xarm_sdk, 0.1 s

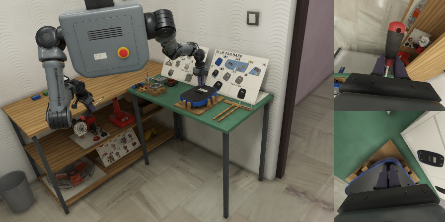R 509 -515 94, -1 0 -100, 12 -99 0, 8. L 311 224 144, 37 -11 -92, 67 72 18, 27. Base. Camera -1210 -113 933, 86 -7 -51, -14 -98 -11
right.set_servo_cartesian([509.3, -514.9, 93.8, -179.8, 0.4, 7.2])
right.set_gripper_position(71)
left.set_servo_cartesian([311.3, 224.0, 143.6, 168.7, 19.7, 132.9])
left.set_gripper_position(241)
base.move(0.0, 0.0, 0.0)

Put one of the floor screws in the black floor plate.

right.set_servo_cartesian([509.3, -514.8, 92.9, -179.8, 0.4, -20.8])
right.set_gripper_position(3)
left.set_servo_cartesian([311.4, 223.8, 143.8, 168.7, 19.8, 132.9])
left.set_gripper_position(0)
base.move(-0.1, 0.1, 0.0)
